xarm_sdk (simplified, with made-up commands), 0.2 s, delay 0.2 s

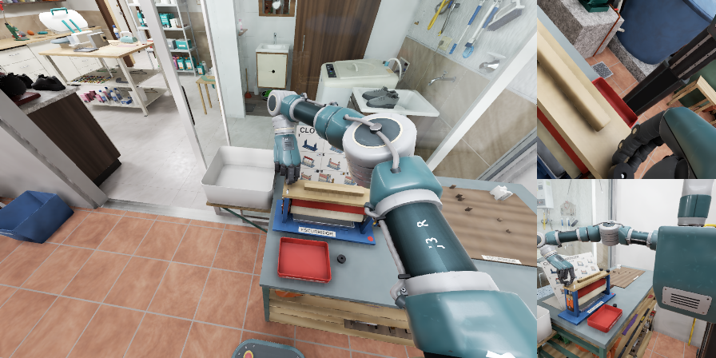R 569 5 201, 1 1 -100, -96 -28 -1, 21, tips 13 27 124, 24 62 126, 6 63 126, -10 43 56, -22 42 51. Base. Camera 133 11 634, 69 10 -72, 14 -99 0
arm.set_servo_cartesian([569.2, 5.3, 200.6, -179.5, 0.6, -73.6])
arm.set_gripper_position(183)
arm.move_thumb(12.9, 27.0, 124.2)
arm.move_index(24.2, 62.5, 126.4)
arm.move_middle(5.9, 62.8, 125.7)
arm.move_ring(-9.9, 43.1, 56.1)
arm.move_little(-21.9, 42.0, 50.5)
base.move(0.0, 0.0, 0.0)

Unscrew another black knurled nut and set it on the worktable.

arm.set_servo_cartesian([569.7, 4.1, 201.4, -180.4, 0.7, -121.7])
arm.set_gripper_position(277)
arm.move_thumb(14.1, 23.0, 124.2)
arm.move_index(23.2, 70.6, 125.4)
arm.move_middle(6.0, 69.0, 124.4)
arm.move_ring(-9.9, 41.1, 59.1)
arm.move_little(-21.9, 40.0, 54.5)
base.move(-0.2, -0.1, 0.0)
